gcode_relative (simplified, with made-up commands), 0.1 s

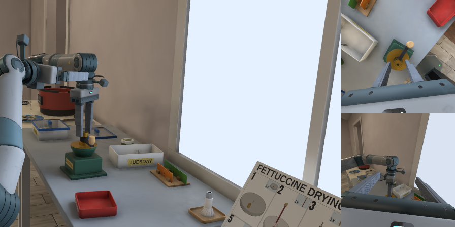R 533 -122 395, 61 79 -7, 79 -61 -5, 128. L 618 60 160, 0 0 -100, -61 -79 0, 52. Base. Camera 437 -1352 514, 34 92 -18, 94 -33 7

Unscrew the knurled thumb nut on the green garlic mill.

T2 G91 G1 X0.5 Y0.1 Z0.1 A-0.4 B0.2 C0.0 S0.0
